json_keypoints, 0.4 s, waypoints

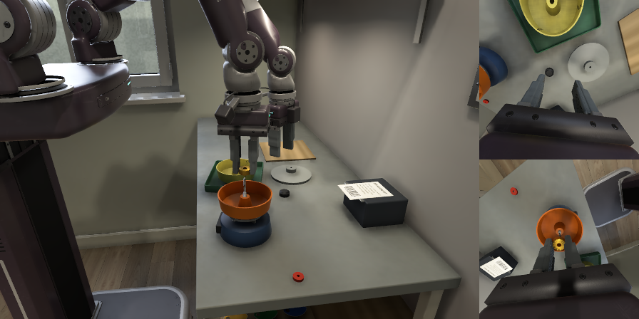R 415 -153 165, 0 -1 -100, -96 27 0, 23. L 532 35 122, 3 -3 -100, 70 72 0, 55. Base. Camera 363 -721 437, 7 91 -41, 100 -8 -2
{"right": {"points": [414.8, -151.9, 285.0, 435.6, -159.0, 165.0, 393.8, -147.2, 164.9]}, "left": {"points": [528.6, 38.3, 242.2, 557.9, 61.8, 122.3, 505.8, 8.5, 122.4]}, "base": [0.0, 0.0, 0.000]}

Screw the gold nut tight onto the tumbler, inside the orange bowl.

{"right": {"points": [413.6, -151.5, 282.8, 422.8, -154.9, 162.7, 403.6, -149.5, 162.8]}, "left": {"points": [578.5, 106.9, 184.8, 605.2, 134.5, 65.1, 552.9, 81.3, 64.4]}}
